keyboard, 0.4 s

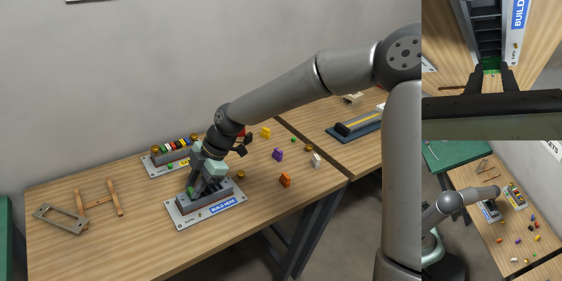R -30 566 479, -40 89 -22, 49 0 -87, 28. Camera 632, 2 64 77, 100 -3 0

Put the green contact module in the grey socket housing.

> f7 x28
